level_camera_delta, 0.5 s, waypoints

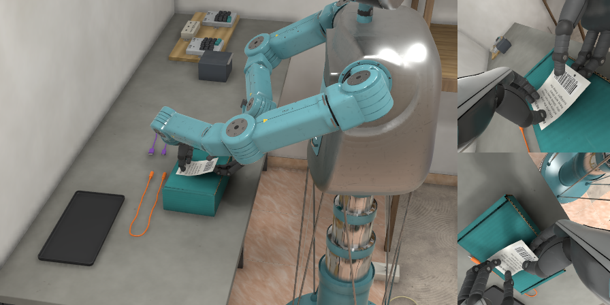R -37 1099 1642, -90 43 -1, 43 90 -11, 17, tips 15 31 124, 21 64 125, 5 62 124. L -121 1116 1660, 0 100 0, -22 0 -98, 25, tips 15 -27 123, 21 -66 124, 4 -68 124. Base. Camera 2026, 0 54 84, 100 -1 0

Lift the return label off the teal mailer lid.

R506501500501500500504t500500501i500500500m500508502 L501504500500500500501t500499500i500499500m500499500 B500500500
